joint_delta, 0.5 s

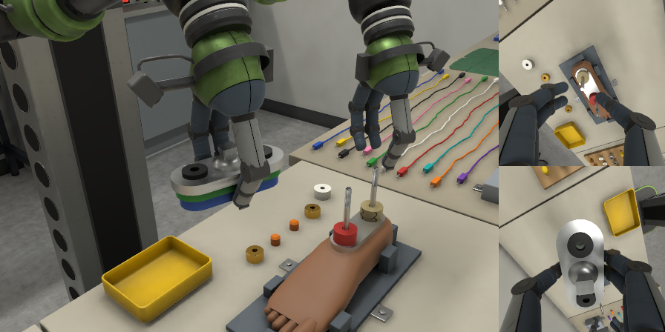R joints -4 10 99 -15 -74 -156, 576 -210 230, -4 2 -100, -94 35 4, 30, tips 0 -23 144, 12 24 146, -12 24 146. L joints -17 19 79 12 -62 160, 614 38 185, -3 2 -100, 82 -56 -3, 40, tips 0 29 145, 12 -28 147, -12 -28 146. Torso joints 843. Base. Camera 865 -500 464, -60 65 -47, 75 66 -4

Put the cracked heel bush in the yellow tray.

R614493536517476466485t500524490i500481494m500480493 L501499501501500499501t500500500i500499499m500499500 B500500500
